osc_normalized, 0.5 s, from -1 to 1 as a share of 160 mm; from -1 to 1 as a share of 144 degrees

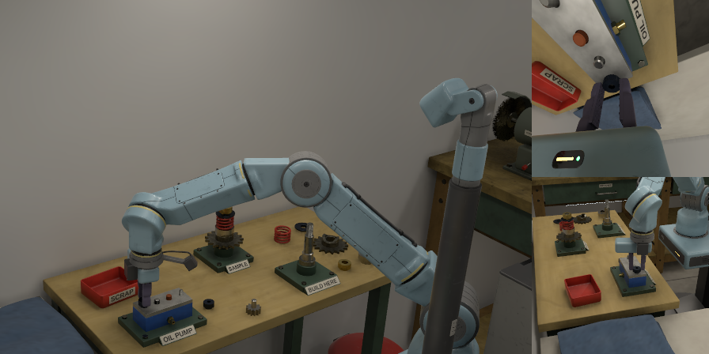R 479 469 86, 0 1 -100, -97 26 0, 23. Base. Camera -824 1228 1029, 71 -58 -40, -61 -79 6

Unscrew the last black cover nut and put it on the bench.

[0.019, -0.064, 0.001, 0.000, -0.005, 0.401, 0.99, 0.000, 0.000, 0.000]
